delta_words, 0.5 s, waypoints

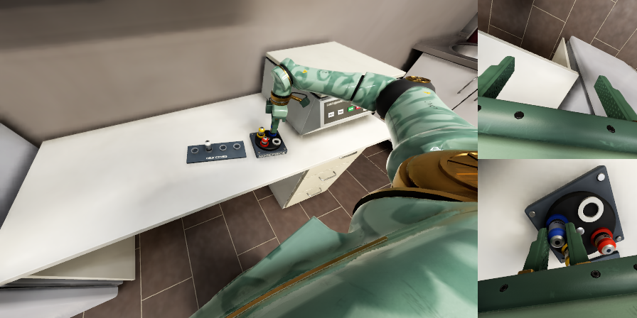R 144 437 505, 1 100 0, -7 0 -100, 23. L -498 257 -60, 0 100 0, -83 0 -56, 110. Base. Head -34 52. Camera 1261, 0 79 61, 100 0 0

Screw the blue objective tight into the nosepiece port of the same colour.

R left 1 near 1 cw 23 close 5 L right 0 B500500500
